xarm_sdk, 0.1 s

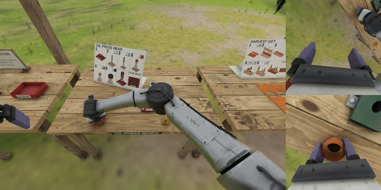R 682 -62 815, 36 -3 -93, -8 -100 0, 56. L 552 160 1127, 7 -8 -99, -7 -99 8, 94. Base. Head -38 47. Camera 223 -49 1407, 54 -42 -73, -62 -79 0
right.set_servo_cartesian([682.2, -61.7, 815.1, -179.9, -21.4, -4.7])
right.set_gripper_position(505)
left.set_servo_cartesian([552.1, 160.0, 1126.7, 175.7, -4.4, -3.5])
left.set_gripper_position(850)
base.move(0.0, 0.0, 0.0)
head.move(-38.2, 46.7)

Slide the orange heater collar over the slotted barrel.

right.set_servo_cartesian([679.5, -74.8, 849.1, -179.9, -21.4, -5.2])
right.set_gripper_position(415)
left.set_servo_cartesian([552.4, 159.8, 1126.9, 175.7, -4.4, -3.5])
base.move(-0.1, 0.0, 0.0)
